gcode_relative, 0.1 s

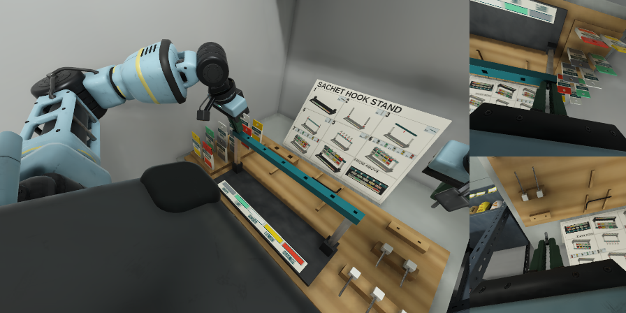R 575 -18 1099, 42 0 -91, -1 100 0, 8. L 443 444 1078, 38 2 -93, 0 100 2, 9. Base. Head 51 41. Camera 129 65 1390, 47 58 -66, 78 -63 0

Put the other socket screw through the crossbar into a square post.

T1 G91 G1 X-16.3 Y11.2 Z9.0 A-0.1 B0.0 C3.0 S0.4
T2 G91 G1 X0.0 Y0.0 Z0.0 A0.0 B0.0 C0.0 S23.7
